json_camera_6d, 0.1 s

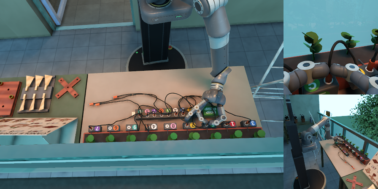R 320 143 898, -31 93 -18, -94 -28 19, 0, tips 0 -15 158, 30 101 174, 0 8 160, -30 97 175. Base. Camera 1009, -7 -41 -91
{"arm": {"position": [0.320, 0.143, 0.898], "rotation": [-0.125, -0.224, -0.967, -0.943, -0.275, 0.186], "gripper": 0.000, "thumb": [0.000, -0.015, 0.158], "index": [0.030, 0.101, 0.174], "middle": [0.000, 0.008, 0.160], "ring": [-0.030, 0.097, 0.175]}, "base": [0.000, 0.000, 0.000]}

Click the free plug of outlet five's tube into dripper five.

{"arm": {"position": [0.321, 0.143, 0.900], "rotation": [-0.134, -0.226, -0.965, -0.941, -0.275, 0.195], "gripper": 0.010, "thumb": [0.000, -0.024, 0.159], "index": [0.030, 0.119, 0.162], "middle": [0.000, 0.020, 0.159], "ring": [-0.030, 0.118, 0.162]}, "base": [0.000, 0.000, 0.000]}
